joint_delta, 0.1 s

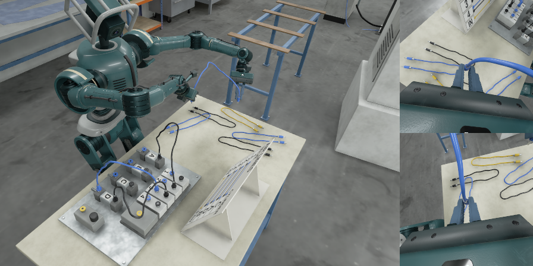R joints 106 10 -105 108 90 -35 18, 360 163 219, 7 64 -76, 99 -11 0, 12. L joints 84 57 -80 74 121 -74 -63, 562 282 220, 16 -62 -76, -97 -26 0, 11. Torso joints 451. Base. Camera 821 -922 1038, -26 70 -66, 92 40 6

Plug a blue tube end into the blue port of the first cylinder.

R501501500502499500501488 L501500500502499500502489 B499500497
